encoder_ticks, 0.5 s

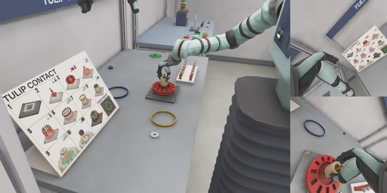R joints 27 44 -42 103 47 -105 115, 464 -275 90, -2 -1 -100, 82 -57 -1, 31, tips 13 17 104, 20 60 105, 5 61 105. L joints 91 82 -58 110 116 -106 91, 466 278 501, 0 0 -100, -99 -14 0, 81, tips 13 10 103, 18 -89 104, 3 -89 105. Torso joints 400. Base. Camera 266 684 563, 25 -82 -51, -95 -30 1
2355,2546,1571,3220,2583,851,3354,31,13,17,104,20,60,105,5,61,105,3082,2980,1393,3302,3364,841,3085,81,13,10,103,18,-89,104,3,-89,105,400,0,0,2048

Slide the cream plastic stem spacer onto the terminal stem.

2350,2540,1560,3198,2557,883,3346,16,14,34,100,19,53,104,5,52,102,3082,2979,1393,3301,3364,840,3085,81,13,10,103,18,-89,104,3,-89,105,400,0,0,2048
